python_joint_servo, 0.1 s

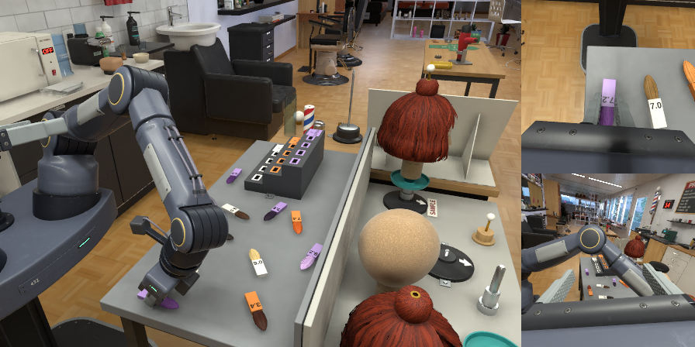R joints 40 -13 26 126 76 79 47, 342 -89 358, 29 95 -7, 93 -27 24, 110. L joints -22 70 6 59 -9 90 31, 451 -41 18, -53 4 -85, 7 100 0, 21. Torso joints 467. Base. Camera 836 -460 559, -32 82 -48, 93 36 -2
right.servo_j([0.692, -0.222, 0.460, 2.204, 1.323, 1.373, 0.827])
right.gripper.move(0.110)
left.servo_j([-0.392, 1.219, 0.098, 1.023, -0.150, 1.577, 0.540])
left.gripper.move(0.021)
torso.move(0.467)
base.move(0.000, 0.000, 0.000)

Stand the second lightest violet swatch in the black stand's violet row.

right.servo_j([0.692, -0.223, 0.459, 2.204, 1.323, 1.373, 0.826])
left.servo_j([-0.397, 1.193, 0.096, 1.054, -0.156, 1.551, 0.543])
left.gripper.move(0.000)
